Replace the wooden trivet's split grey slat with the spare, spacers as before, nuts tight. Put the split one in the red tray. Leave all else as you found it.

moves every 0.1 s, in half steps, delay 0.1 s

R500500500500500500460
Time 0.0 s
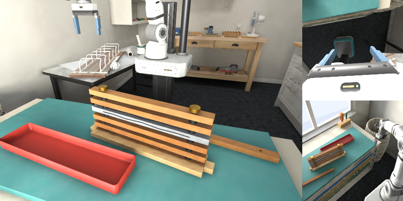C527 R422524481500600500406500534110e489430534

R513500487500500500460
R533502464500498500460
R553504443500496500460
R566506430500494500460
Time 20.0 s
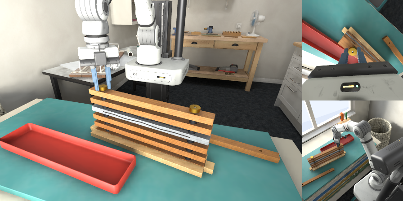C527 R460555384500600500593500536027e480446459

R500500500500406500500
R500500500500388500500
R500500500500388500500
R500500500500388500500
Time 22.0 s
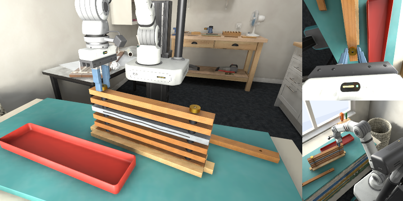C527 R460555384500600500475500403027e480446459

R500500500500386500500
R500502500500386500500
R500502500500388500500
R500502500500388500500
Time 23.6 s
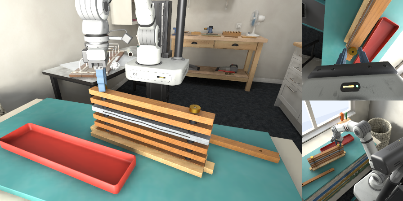C527 R460555384500600500503500400036e480445459

R500500500500612500500
R500500500499612502500
R500500500499612502500
R502500501498614499500
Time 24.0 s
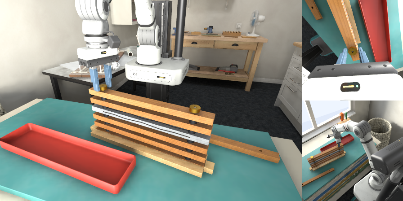C527 R459555384499600500421500438036e480445459

R500500500498614499500
R500498500500612500500
R500500500500612500500
R500500500500612500500
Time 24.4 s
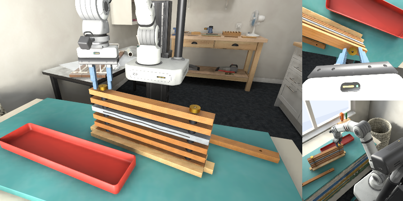C527 R460555384500600500402500518036e480445459

R499500502500612500500
R500498500498612499500
R500500500498614499500
R500500500500614500500
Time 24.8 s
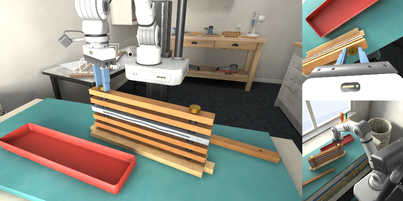C527 R460555384500600500438500579036e480445459

R500500500500612500500
R500498500500612500500
R502498501500612500500
R500500500499612502500
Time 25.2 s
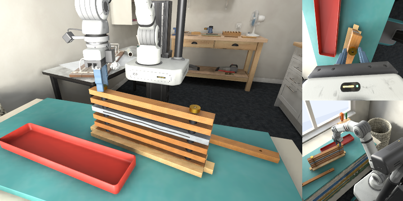C527 R459555384500600500517500598036e480445459

R500500500499612502500
R500500500498614499500
R500500500498606499500
R500500500500566500500
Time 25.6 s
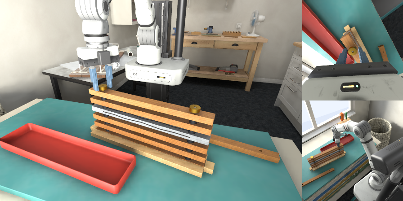C527 R459555384500600500589500546036e480445459

R502500501500524500500
hold
R499498502500500500464
hold
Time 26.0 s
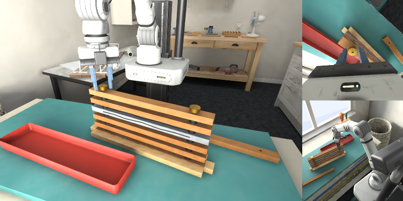C527 R460555384500600500593500536036e480445459

R500500500
hold
hold
hold
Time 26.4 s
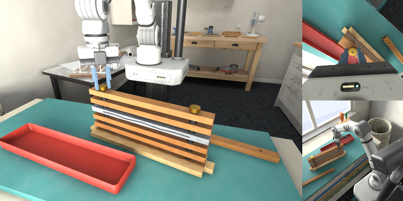C527 R459555384500600500593500536027e480445459

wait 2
R500500500500452500500
R500500500500406500500
R500500500500390500500
R500502500500388500500
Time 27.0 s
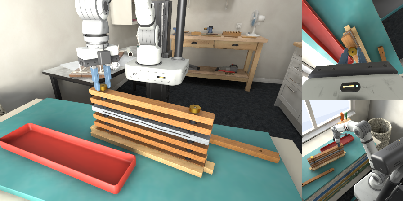C527 R459555384500600500569500572027e480445460

R500502500500386500500
R500502500502388501500
R502502501502388501500
R502502501500386500500
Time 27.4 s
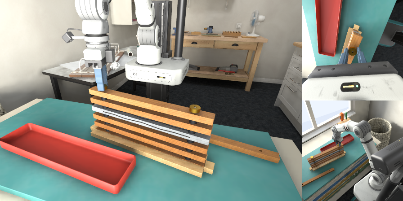C527 R459555384500600500483500599027e480445460

R502502501500386500500
R500502500502388501500
R500502500502388501500
R502502501502388501500
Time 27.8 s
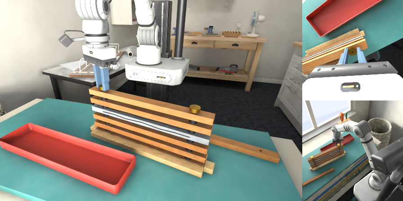C527 R459555384500600499415500553027e480445460

R501502503502388501500
R499502502502386501500
R499502502502386501500
R499502502502388501500
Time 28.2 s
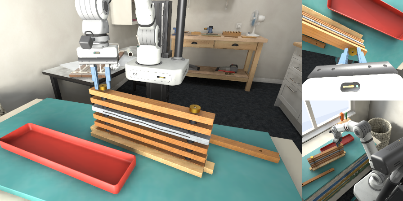C527 R460554384500600499401500483027e480445460

R499502502502388501500
R499502502502388501500
R499502502501386503500
R499502502501386503500
